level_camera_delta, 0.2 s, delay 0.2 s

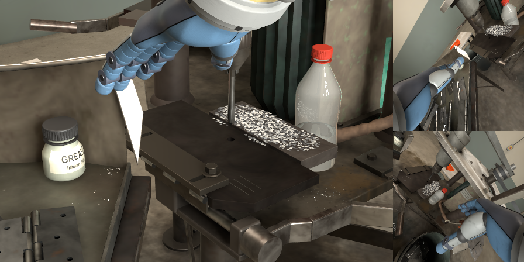R 332 126 654, 0 100 0, -60 0 80, 81, tips 13 -10 103, 18 89 104, 3 90 105, -11 90 102. L -1 199 402, 0 100 0, 60 0 -80, 35, tips 61 -74 70, 22 -119 84, 3 -124 90, -14 -117 87. Camera 933, 0 45 90, 100 1 0

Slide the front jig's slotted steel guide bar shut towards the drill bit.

R500500500500500500500 L500500500500500500465t484507504i492550525m500560512r501541515
